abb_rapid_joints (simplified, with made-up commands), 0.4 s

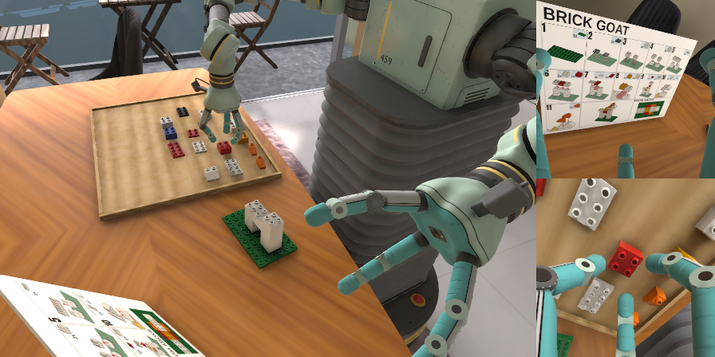R joints 89 50 -106 118 -125 90 45, 423 -239 800, 0 0 -100, -100 4 0, 45, tips 0 -30 146, 27 15 147, -27 15 146. L joints -37 97 37 130 -162 53 24, 538 398 1049, 92 -2 -39, 30 -57 76, 142, tips 0 82 147, 71 -41 147, -71 -41 147. Torso joints 291. Base. Camera 718 524 1345, -38 -66 -65, -88 47 4
T_ROB_R: MoveAbsJ [89.4,50.3,-106.0,118.0,-125.0,90.0,44.8], v10, fine, tool0;
T_ROB_R: g_MoveTo 45.4;
T_ROB_R: Set_thumb [0.0,-30.4,146.2];
T_ROB_R: Set_index [26.7,15.2,147.0];
T_ROB_R: Set_middle [-26.7,15.4,146.2];
T_ROB_L: MoveAbsJ [-37.5,97.5,37.4,130.3,-161.9,53.4,24.2], v10, fine, tool0;
T_ROB_L: g_MoveTo 142.1;
T_ROB_L: Set_thumb [0.0,82.0,146.6];
T_ROB_L: Set_index [71.1,-41.0,146.5];
T_ROB_L: Set_middle [-71.1,-41.0,146.5];
Set_torso [291.3];
Set_base [0.0,0.0,0.0];

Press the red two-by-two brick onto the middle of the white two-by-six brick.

T_ROB_R: MoveAbsJ [85.5,49.5,-106.6,116.3,-127.6,87.1,46.2], v80, fine, tool0;
T_ROB_R: g_MoveTo 44.8;
T_ROB_R: Set_thumb [0.0,-30.5,146.2];
T_ROB_R: Set_index [26.6,15.2,147.0];
T_ROB_R: Set_middle [-26.8,15.5,146.1];
Set_base [0.0,0.2,0.0];
